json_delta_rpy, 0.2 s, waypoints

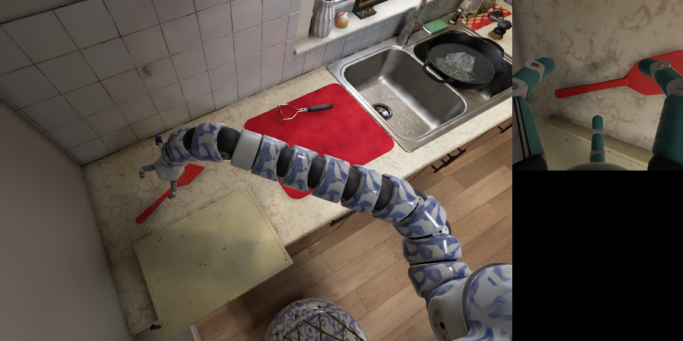R 847 258 84, 27 37 -89, -41 -79 -45, 114, tips 0 -66 146, 55 32 146, -57 33 147. Camera 335 182 916, 41 -23 -88, -49 -87 0

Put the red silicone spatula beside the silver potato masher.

{"arm": {"position": {"x": -2.0, "y": 2.0, "z": -5.3}, "rotation": {"roll": -5.4, "pitch": -3.5, "yaw": 18.6}, "grip": 0.68, "thumb": {"thumb_x": 0.0, "thumb_y": 5.5, "thumb_z": 0.1}, "index": {"index_x": -11.0, "index_y": -6.0, "index_z": 0.1}, "middle": {"middle_x": 10.0, "middle_y": -6.0, "middle_z": 0.1}}}
